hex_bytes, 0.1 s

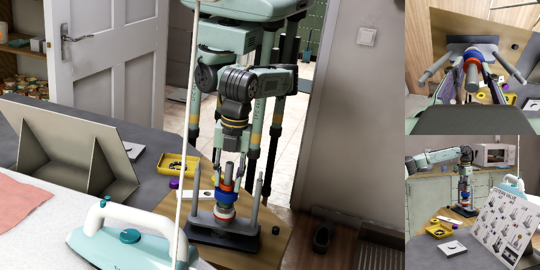R 110 595 1003, 0 100 -1, -98 1 20, 36. Camera 760, 3 43 90, 100 -8 0

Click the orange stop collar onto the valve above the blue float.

8027FD7F3800800800C81
